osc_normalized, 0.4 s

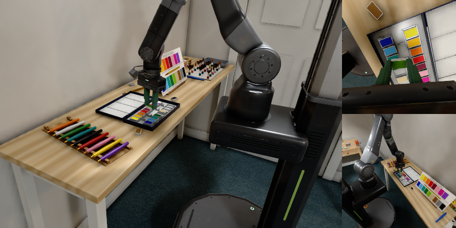R 429 -1 72, 0 1 -100, 92 -38 0, 31. Base. Camera 98 857 497, 24 -86 -45, -95 -31 7

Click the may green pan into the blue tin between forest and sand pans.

[-0.125, -0.285, -0.146, 0.007, 0.006, 0.340, 0.99, 0.000, 0.000, 0.000]
